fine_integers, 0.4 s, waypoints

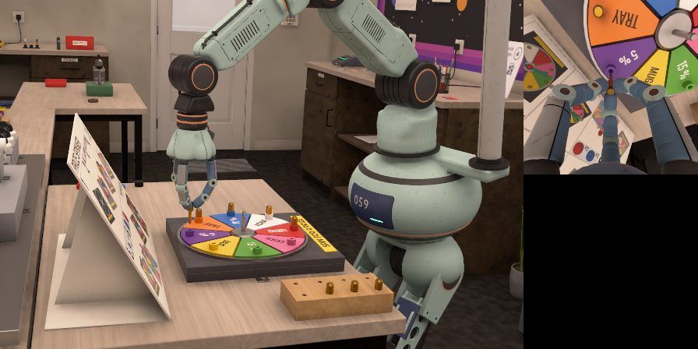R 580 14 111, 0 0 -100, -15 99 0, 8, tips 0 -12 146, 10 6 146, -11 6 146. Base. Camera 1178 1100 500, -56 -79 -26, -82 57 5
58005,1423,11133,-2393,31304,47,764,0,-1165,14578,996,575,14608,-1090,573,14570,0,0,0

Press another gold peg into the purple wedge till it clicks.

57982,1612,9613,-2394,31302,43,0,0,85,13928,-758,-329,13505,560,-277,13520,-19,0,-2
